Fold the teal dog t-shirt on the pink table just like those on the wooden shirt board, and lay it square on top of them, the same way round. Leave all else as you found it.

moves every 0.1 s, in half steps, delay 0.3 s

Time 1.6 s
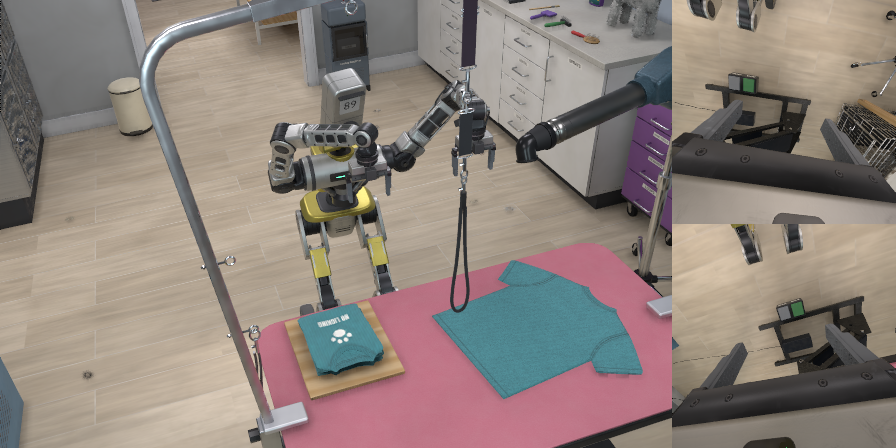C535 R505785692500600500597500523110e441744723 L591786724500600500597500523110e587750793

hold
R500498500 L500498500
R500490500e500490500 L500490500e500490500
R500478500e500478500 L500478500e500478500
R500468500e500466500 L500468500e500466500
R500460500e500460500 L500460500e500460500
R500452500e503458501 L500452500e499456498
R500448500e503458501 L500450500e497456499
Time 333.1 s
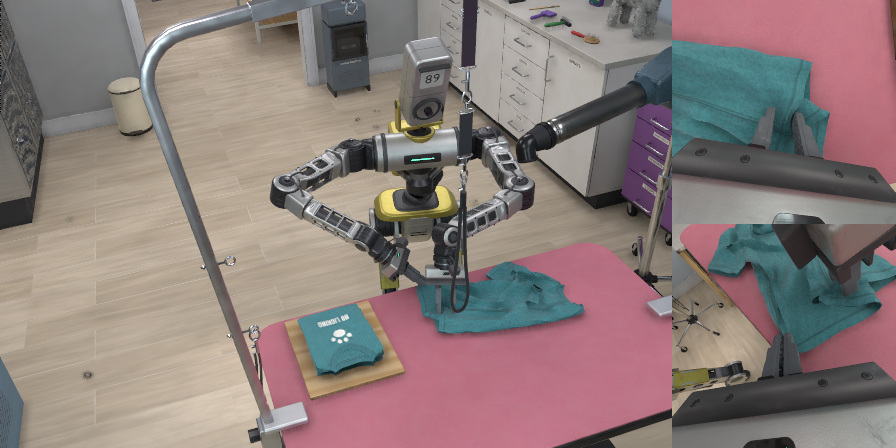C535 R541820627574564480474500404002e442763674 L552821595496592460400500510025e613768660

L500500500500500500490
L500500500500500500490
hold
L498500501
L498500501500500500492
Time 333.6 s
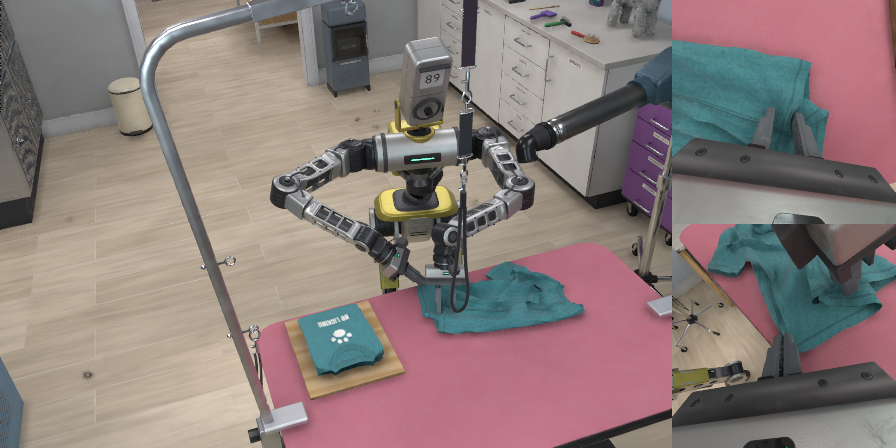C535 R541820627574564480474500404002e442763674 L552821595496591460400500510020e613768660

L498500501500500500492
L498500501500500500504
hold
L500500500500500500495
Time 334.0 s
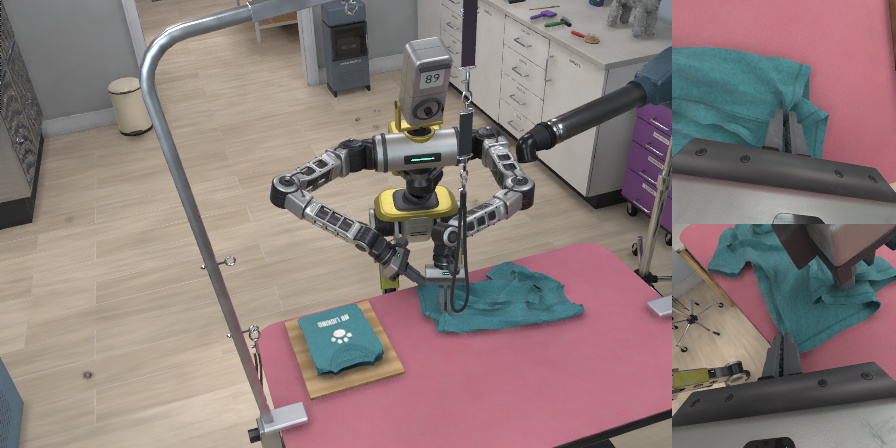C535 R541820627574564480474500404002e442763674 L552821595496591460400500510005e612768660

hold
hold
hold
hold
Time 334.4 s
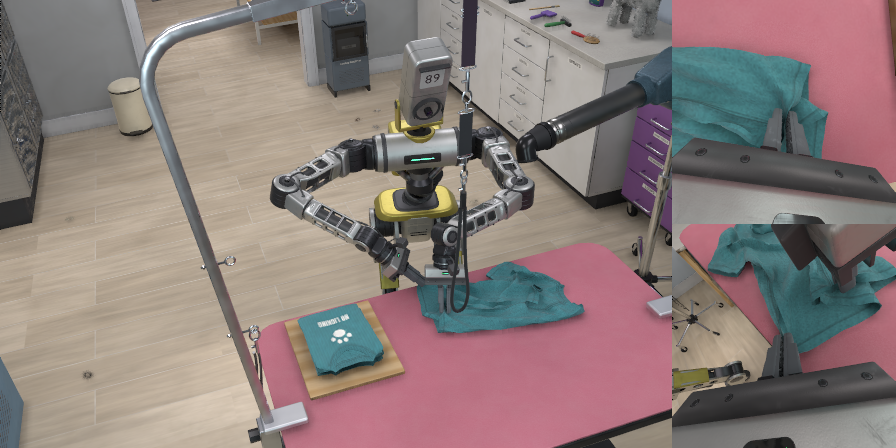C535 R541820627574564480474500404002e442763674 L552821596496591460400500510003e612768660

L500500500500500500490
hold
hold
hold
hold
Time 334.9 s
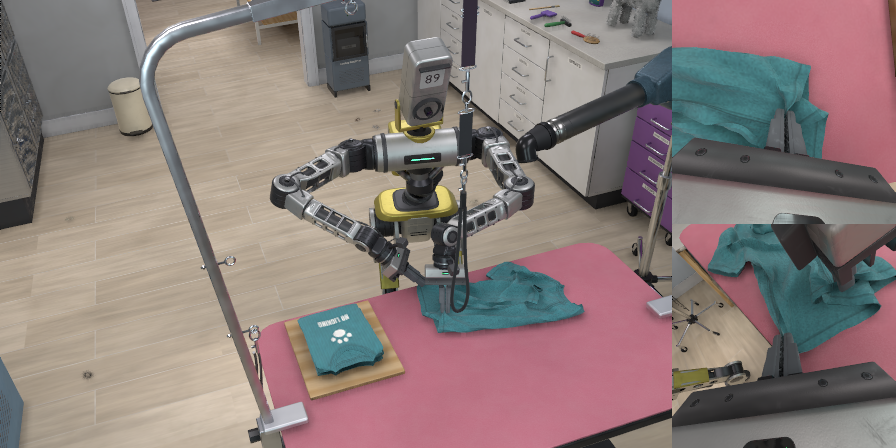C535 R541820627574564480474500404002e442763674 L552821596496591460400500510003e612768660

L499496498
L499490494
L500478487
L502466479
L501466482
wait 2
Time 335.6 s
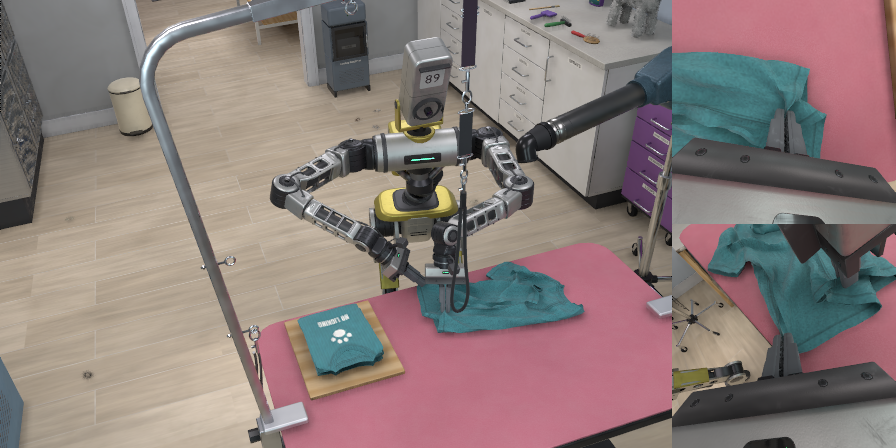C535 R541820627574564480474500404002e442763674 L552819594496591460400500510003e612767660

hold
hold
hold
hold
L503490477492500502500
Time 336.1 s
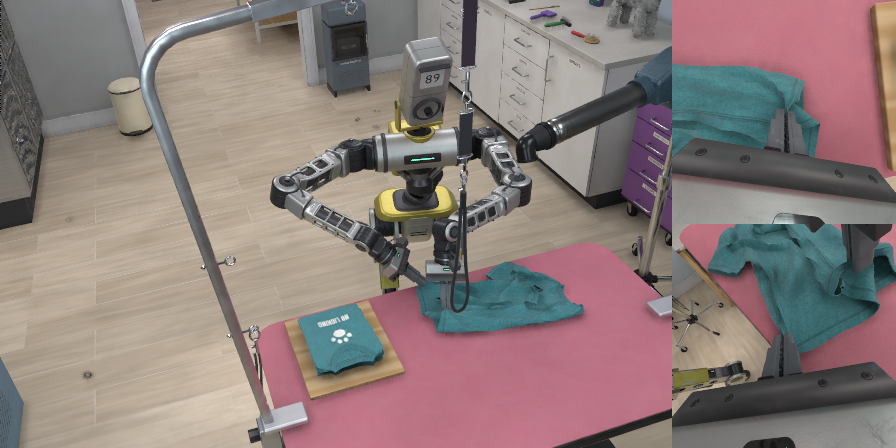C535 R541820627574564480474500404002e442763674 L552815592496591460400500510003e610765660

L505480454485500500500
R498500501 L506480445481502502500
L504484446479502503500
L505490447479502503500
L503496448481502502500
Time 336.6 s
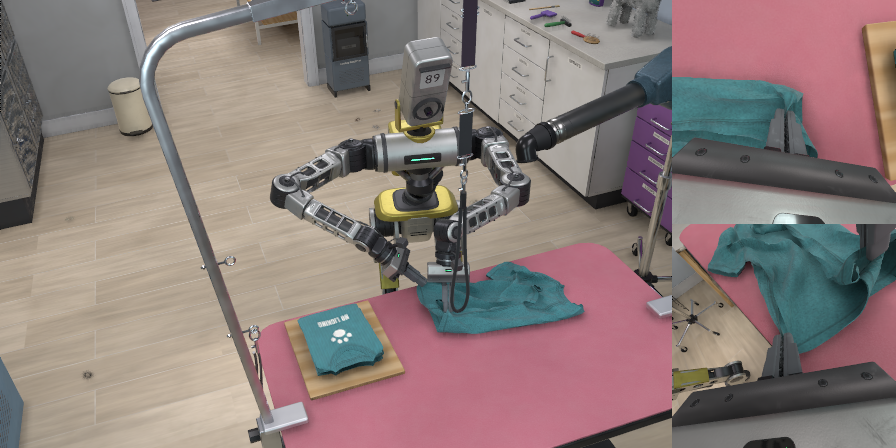C535 R541820627574564480474500404002e442763674 L553812586495588454401500510003e609765660

L502502451483502501500
R498500501 L501506453483500501500
L503514453483500501500
L503520453481502502500
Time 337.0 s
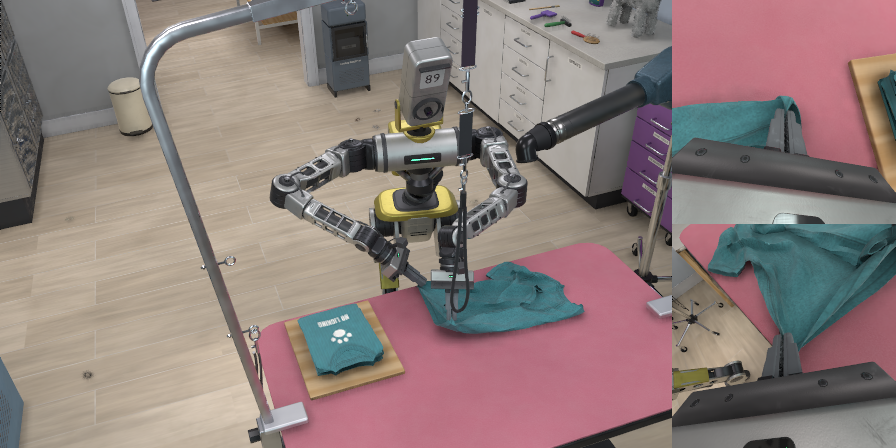C535 R541820627574564480473500404002e442763674 L553811575493581442401499512003e607766659

L503524453481502502500
L503526454483500501500
R497504508 L505516467
L505506482493498499500
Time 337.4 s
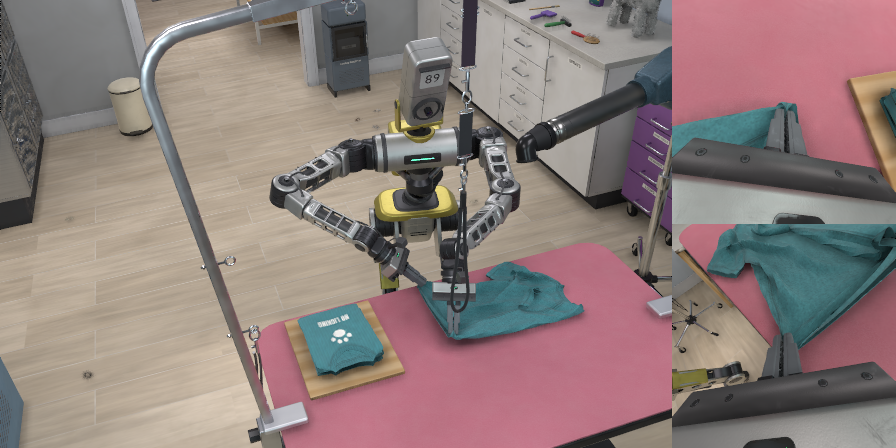C535 R541820626574563479473499404002e442763675 L553814565491574433401499513003e602769659

R500504513
hold
hold
L509492505499496498500
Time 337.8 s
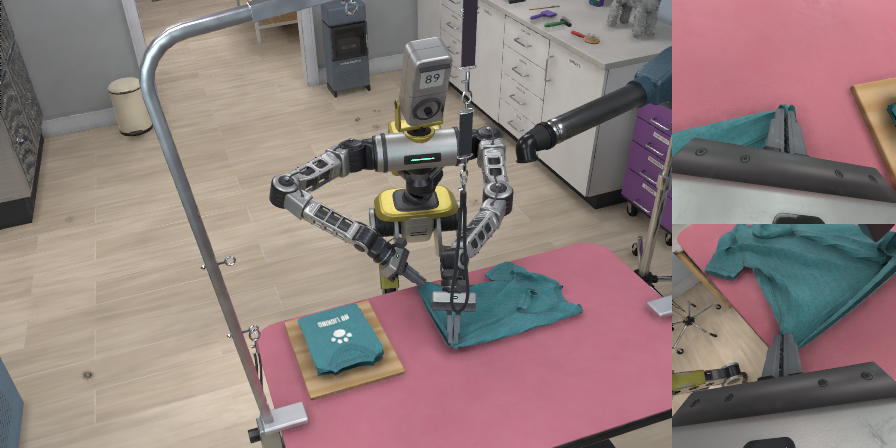C535 R540819625574563477472498404002e442763675 L552818562490571430401499514003e598773660

L510486517505492498500
L509486524508490498500
L505492526508490498500
L504498527510492498500
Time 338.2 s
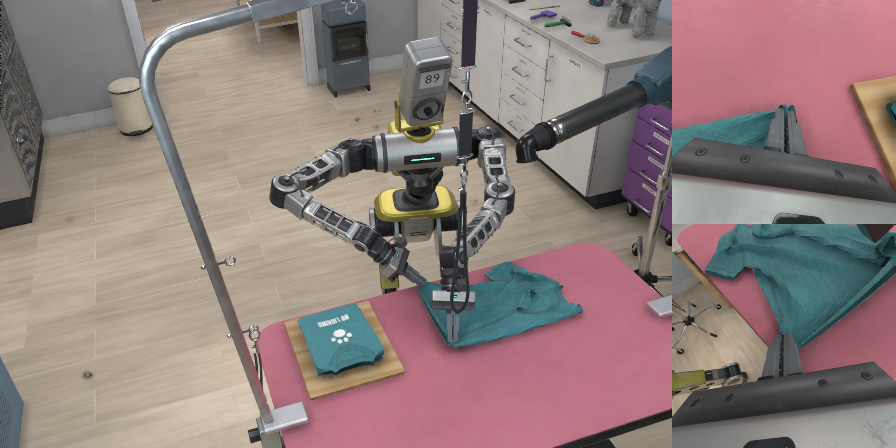C535 R540819625574563478473498404002e442763675 L552817563491572431401500513003e599772660

R499502507503500501500 L504500527511492499500
R500502504 L503504530511490499500
L501508530511490499500
L499512531513492499500
